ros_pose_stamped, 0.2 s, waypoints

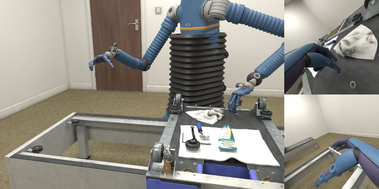R 841 -1 278, 25 85 -47, 97 -24 9, 116, tips 15 -27 139, 23 111 142, 6 111 142, -11 111 137. L 289 619 41, 32 3 -95, -94 -7 -33, 21, tips 15 -24 144, 24 -59 142, 6 -59 142, -9 -32 71. Camera 1417 1496 517, -49 -83 -27, -86 51 -2
right_pose: {position: {x: 0.8412, y: -0.0011, z: 0.2784}, orientation: {x: -0.660, y: -0.547, z: -0.427, w: 0.287}}
right_gripper: {position: 0.1162}
right_thumb: {thumb_x: 0.0150, thumb_y: -0.0270, thumb_z: 0.1387}
right_index: {index_x: 0.0230, index_y: 0.1107, index_z: 0.1422}
right_middle: {middle_x: 0.0061, middle_y: 0.1109, middle_z: 0.1421}
right_ring: {ring_x: -0.0106, ring_y: 0.1115, ring_z: 0.1375}
left_pose: {position: {x: 0.2885, y: 0.6190, z: 0.0407}, orientation: {x: -0.724, y: 0.670, z: -0.111, w: 0.122}}
left_gripper: {position: 0.0206}
left_thumb: {thumb_x: 0.0149, thumb_y: -0.0238, thumb_z: 0.1444}
left_index: {index_x: 0.0239, index_y: -0.0592, index_z: 0.1421}
left_middle: {middle_x: 0.0059, middle_y: -0.0595, middle_z: 0.1418}
left_ring: {ring_x: -0.0089, ring_y: -0.0319, ring_z: 0.0706}

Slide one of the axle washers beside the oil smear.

right_pose: {position: {x: 0.8414, y: -0.0008, z: 0.2784}, orientation: {x: -0.660, y: -0.547, z: -0.427, w: 0.286}}
left_pose: {position: {x: 0.2634, y: 0.6076, z: 0.0389}, orientation: {x: -0.741, y: 0.651, z: -0.109, w: 0.124}}
left_gripper: {position: 0.0205}
left_thumb: {thumb_x: 0.0150, thumb_y: -0.0235, thumb_z: 0.1444}
left_index: {index_x: 0.0241, index_y: -0.0586, index_z: 0.1422}
left_middle: {middle_x: 0.0059, middle_y: -0.0597, middle_z: 0.1419}
left_ring: {ring_x: -0.0089, ring_y: -0.0319, ring_z: 0.0707}
